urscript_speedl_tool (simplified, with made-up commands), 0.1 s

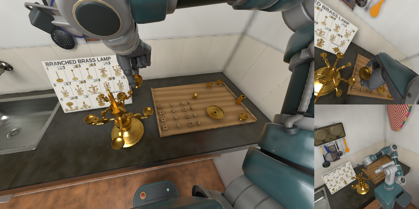R -70 201 278, 4 100 2, 6 -2 100, 24, tips 14 19 124, 15 72 125, 7 45 62, -10 43 56, -22 42 51. Base. Head -10 50. Camera 543, 0 77 64, 100 0 0

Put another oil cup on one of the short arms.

speedl(in_tool([0.238, -0.129, -0.095, -0.04, -0.01, -0.83]), a=5)
rq_move(232)
set_thumb([0.000, 0.000, 0.000])
set_index([0.000, 0.000, 0.000])
set_middle([0.000, 0.000, 0.000])
set_ring([0.000, 0.000, 0.000])
set_little([0.000, 0.000, 0.000])
set_base([0.000, 0.000, 0.00])
set_head([0.00, 0.00])
